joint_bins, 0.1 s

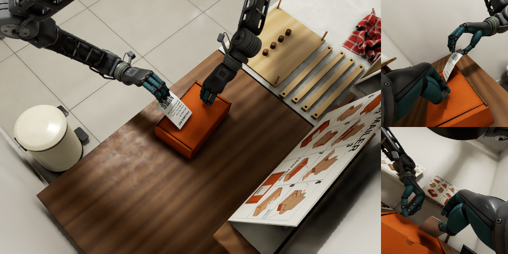R joints -42 43 -53 88 38 81 -30, 90 -179 149, 80 33 -50, 46 18 87, 19, tips 16 32 123, 21 65 124, 4 67 125, -12 65 122. L joints -31 22 -42 111 -146 32 135, 142 -49 104, -1 -27 -96, -37 89 -25, 0, tips 13 -43 122, 22 -51 126, 4 -50 126, -12 -51 121. Torso joints 591. Base. Camera 580 -443 1079, -34 27 -90, 53 84 5

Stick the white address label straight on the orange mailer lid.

128 128 128 128 128 128 128 34 128 131 127 128 126 128 129 125 128 128 126 128 130 131 128 126 134 126 125 0 128 128 128 128 128 128 128 128 128 128 128 128 128 128 128 128
